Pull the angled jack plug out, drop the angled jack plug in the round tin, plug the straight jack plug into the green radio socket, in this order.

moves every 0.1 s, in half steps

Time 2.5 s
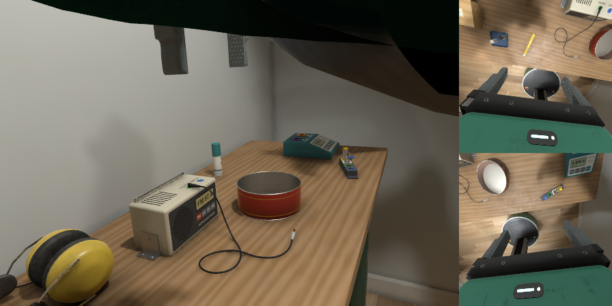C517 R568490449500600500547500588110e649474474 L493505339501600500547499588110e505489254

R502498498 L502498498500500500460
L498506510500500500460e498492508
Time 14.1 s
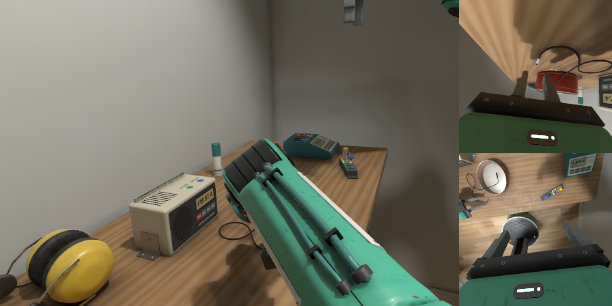C517 R568490449500600500547500588110e648474474 L522575390532564570409500541030e531546262

hold
hold
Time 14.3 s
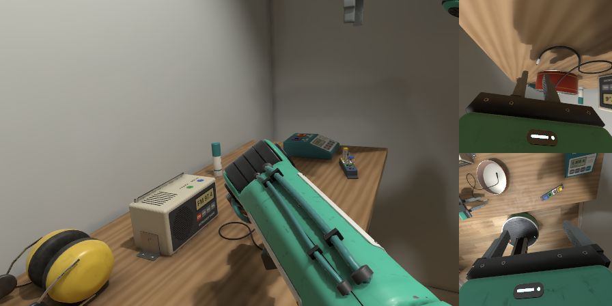C517 R568490449500600500547500588110e648474474 L522575390532564570409500541030e531546262

L500498498
hold
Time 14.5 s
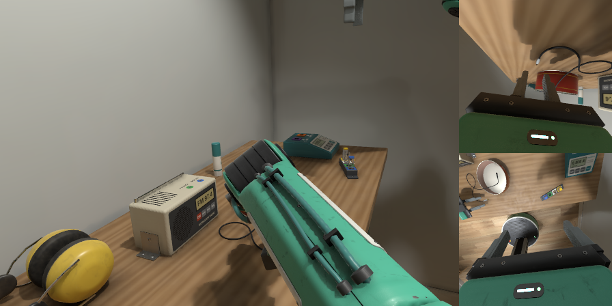C517 R568490449500600500547500588110e648474474 L522575390532564570409500541030e531546262

L500500498
L500512500
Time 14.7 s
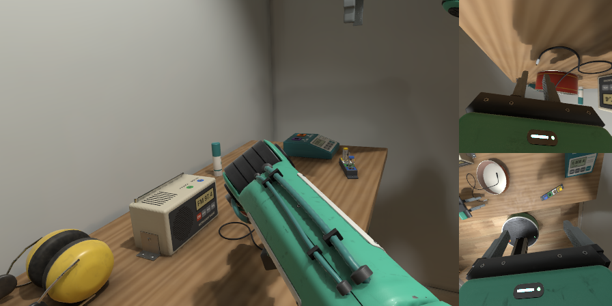C517 R568490449500600500547500588110e648474474 L522575391532564570409500541030e531546262

L502528500502500500500
L502534500
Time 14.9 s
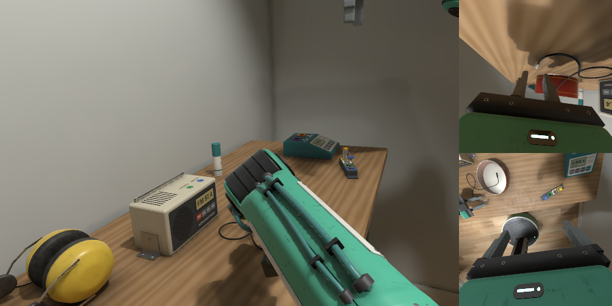C517 R568490449500600500547500588110e648474474 L522579391532564570409500541030e532547263

L500530498
L500516498
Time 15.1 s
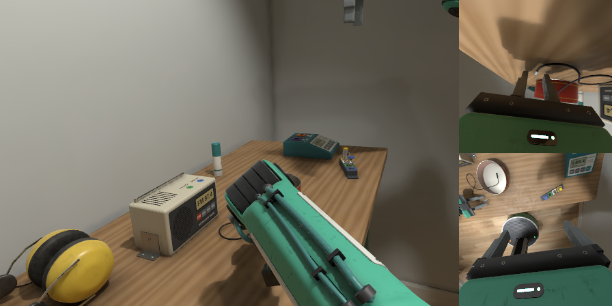C517 R568490449500600500547500588110e648474474 L522582391532564570409500541030e533548263

hold
hold
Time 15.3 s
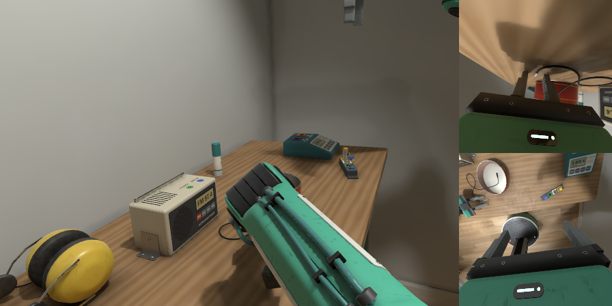C517 R568490449500600500547500588110e648474474 L522582391532564570409500541030e534548263

hold
L500498498500498500470
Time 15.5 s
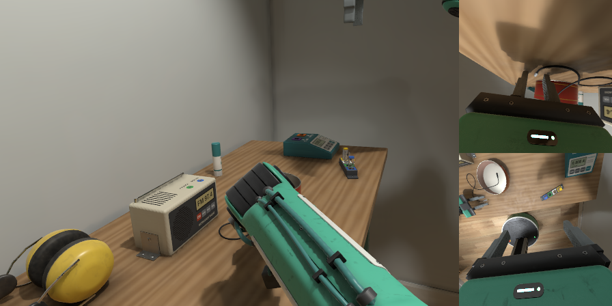C517 R568490449500600500547500588110e648474474 L522582391532564570409500541030e534548263

hold
hold
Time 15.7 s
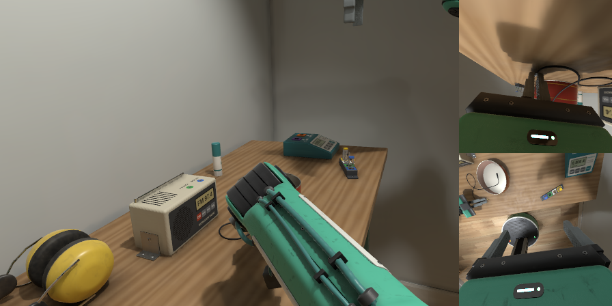C517 R568490449500600500547500588110e648474474 L522582391531564570409500540005e534548263

hold
L500492498500502502500
